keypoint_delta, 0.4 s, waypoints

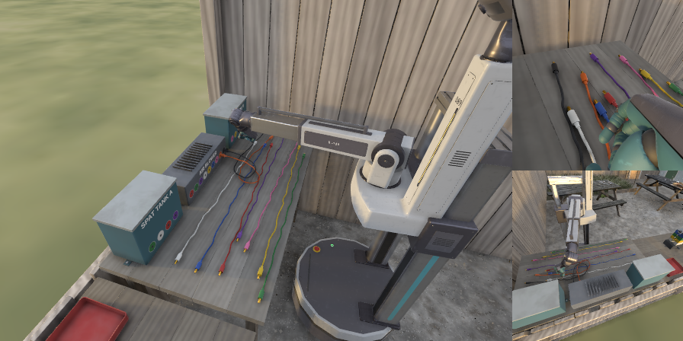R -42 814 1321, -29 91 31, 93 18 33, 10, tips 17 27 104, 18 68 105, 6 35 86, -9 31 78, -18 32 69. Base. Camera 902, 1 62 78, 100 -2 0

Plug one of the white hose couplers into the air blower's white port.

R523534528543501534537498513t500500500i500499500m500500500r500500500l500500502 B500500500
